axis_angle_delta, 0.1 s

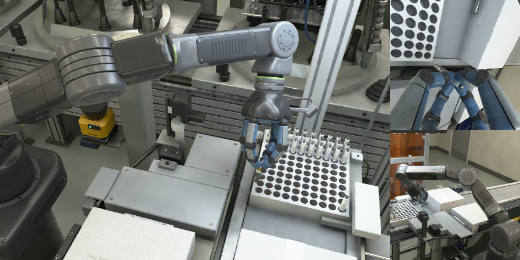R 150 -574 952, -58 -9 -81, -74 48 47, 7, tips 0 -11 145, 10 -1 144, -1 12 145, -12 0 145. Camera -413 -591 1568, 69 20 -69, 28 -96 1

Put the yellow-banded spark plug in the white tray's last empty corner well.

position: 1.0 -0.6 -2.0; rotation: -0.53 0.77 -0.35 8.5; gripper: 0.0; thumb: -0.1 1.4 -0.8; index: -1.7 0.3 -1.0; middle: 0.2 -1.9 -1.2; ring: 2.1 -0.5 -1.3
